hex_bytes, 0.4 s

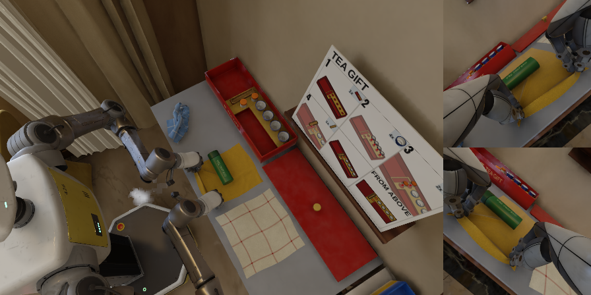R -109 1152 245, 0 100 1, 82 0 57, 0, tips 17 44 136, 26 56 136, 6 55 136, -11 52 131. L -183 1153 390, 0 100 0, -92 0 -39, 0, tips 17 -44 135, 19 -58 136, 6 -52 135, -11 -51 132. Base. Camera 1169, -6 92 39, 100 6 0

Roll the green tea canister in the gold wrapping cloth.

808822781800800800FFF8008008008008008008008008008008008008007E8786800800800FF3800800800800800800800800800800800800800800800
